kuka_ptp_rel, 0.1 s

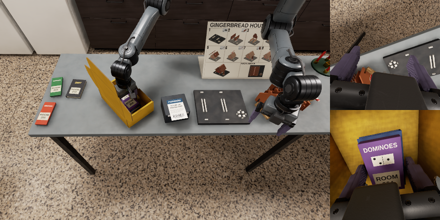R joints -7 3 -4 81 -7 -74 118, 368 -229 892, 0 0 -100, -96 29 0, 78. L joints -21 -2 17 122 19 -102 -35, 283 367 1077, 0 0 -100, 0 -100 0, 94. Torso joints 726. Base. Camera 775 211 1678, -48 -26 -83, -52 85 3

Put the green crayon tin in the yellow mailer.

R: PTP_REL {A1 -0.70, A2 -0.24, A3 0.39, A4 2.83, A5 -0.08, A6 -2.15, A7 -0.27}
